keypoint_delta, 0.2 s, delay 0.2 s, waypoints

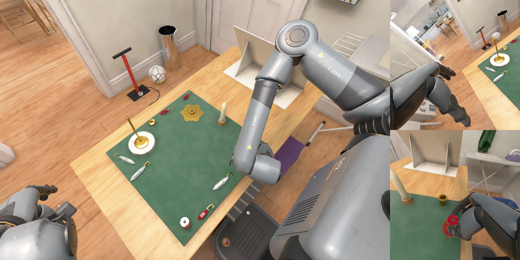R 195 669 309, -33 89 31, 82 11 55, 9, tips 16 29 123, 25 64 125, 6 44 65, -13 42 57. L -305 416 61, 0 100 0, 72 0 -69, 96, tips 17 13 122, 29 -106 123, 6 -107 125, -18 -107 121. Camera 762, -3 84 54, 100 3 0

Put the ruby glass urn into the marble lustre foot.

R433432533515510478499509471t504516496i499484495m500501498r500500499 L500500501500499498501500499
